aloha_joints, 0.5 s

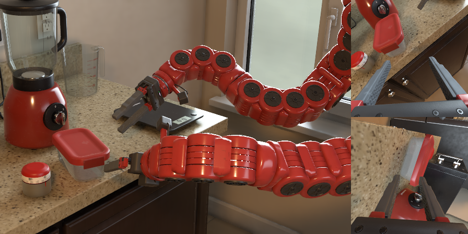R joints 42 9 -30 24 3 -33 23, 737 -139 76, 71 55 -44, 27 36 89, 40. L joints 54 18 -27 11 29 -31 90, 726 90 59, 36 -78 -51, -93 -23 -30, 80. Torso joints 661. Camera 762 1224 661, -11 -92 -39, -99 11 3
[0.949, 0.314, -0.470, 0.198, 0.500, -0.545, 1.572, 1.00, 0.728, 0.164, -0.516, 0.416, 0.056, -0.575, 0.400, 0.50, 0.661]

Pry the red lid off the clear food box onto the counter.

[0.878, 0.203, -0.496, 0.272, 0.354, -0.510, 1.837, 1.00, 0.400, 0.084, -0.520, 0.492, 0.004, -0.467, 0.484, 0.50, 0.661]
